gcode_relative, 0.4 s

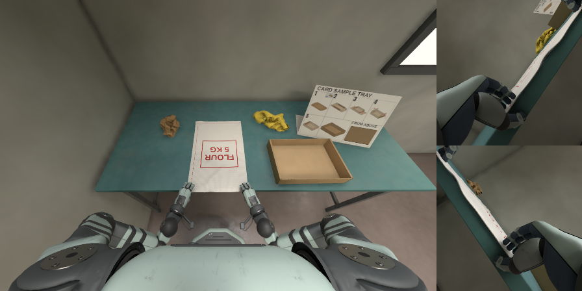R 371 -126 800, 65 16 -74, 69 26 67, 23, tips 13 21 104, 17 57 105, 3 56 105, -10 57 102. L 374 137 798, 66 -15 -73, -69 26 -68, 28, tips 13 -17 104, 17 -58 106, 3 -58 105, -11 -55 102. Base. Head 0 55. Camera 124 0 1547, 57 0 -82, 0 -100 0

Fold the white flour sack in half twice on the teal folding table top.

T1 G91 G1 X-3.2 Y-0.1 Z0.0 A0.9 B-5.1 C-1.1 S18.9
T1 M100 (thumb) 0.1 0.8 0.1
T1 M100 (index) 0.0 -1.6 0.0
T1 M100 (middle) 0.0 0.1 0.0
T1 M100 (ring) 0.0 -0.3 0.0
T2 G91 G1 X-3.5 Y0.5 Z-0.1 A-0.7 B-5.0 C0.7 S15.2
T2 M100 (thumb) -0.2 -6.8 -0.4
T2 M100 (index) 0.0 4.1 -0.4
T2 M100 (middle) 0.0 0.9 0.6
T2 M100 (ring) 0.0 4.1 0.0
